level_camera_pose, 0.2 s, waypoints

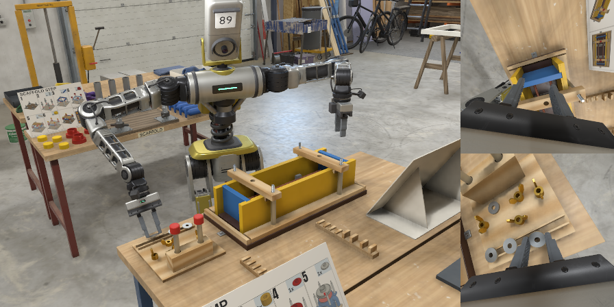R -291 769 1188, 30 86 -42, -92 14 -37, 31. L 396 573 1538, 0 100 0, 9 0 -100, 50. Base. Camera 1604, -2 39 92, 100 5 0
R427692547530586458408514463031 L599643634500600500509500400050 B500500500

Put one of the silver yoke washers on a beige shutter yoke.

R429685549529587460408514463000 L599643635
